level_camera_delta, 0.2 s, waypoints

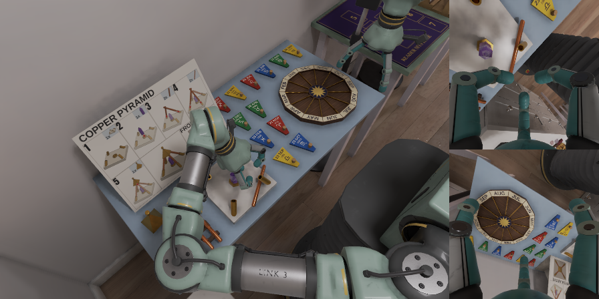R 381 631 664, 0 100 0, -74 0 -67, 142, tips 0 -82 147, 71 41 147, -71 41 147. L 22 727 385, 40 92 0, 79 -35 50, 35, tips 0 26 133, 22 -13 132, -22 -13 132. Base. Camera 876, -6 84 53, 100 7 0

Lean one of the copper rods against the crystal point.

R500500500 L505512504505523510501t500500500i500500500m500500500 B500500500
